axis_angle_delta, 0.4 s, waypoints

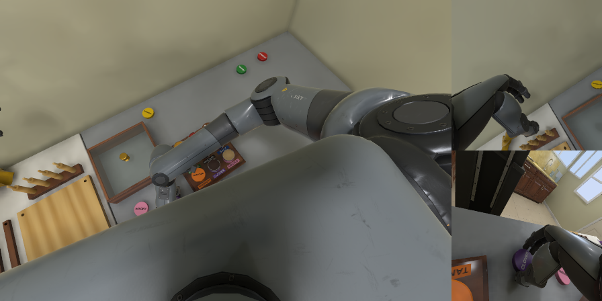R 242 119 16, -1 1 -100, -86 51 1, 48, tips 16 13 124, 26 78 125, 6 76 125, -13 40 66. L 513 383 370, 1 -1 -100, -98 -19 -1, 53, tips 17 -12 124, 27 -81 125, 6 -81 125, -13 -41 66. Base. Head -23 69. Camera 101 -22 749, 33 -14 -93, -39 -92 0

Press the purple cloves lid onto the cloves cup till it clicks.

right position: 0.1 0.0 0.0; rotation: 0.21 0.97 -0.12 0.2; gripper: 3.0; thumb: 0.1 1.5 -0.2; index: -0.1 -0.8 -0.1; middle: 0.0 -0.6 -0.2; ring: 0.0 0.0 -0.4
left position: 0.0 0.0 0.0; gripper: 5.3; thumb: 0.0 0.0 0.0; index: 0.0 0.0 0.0; middle: 0.0 0.1 0.0; ring: 0.0 0.0 0.0
base: 0.0 0.0 0.0
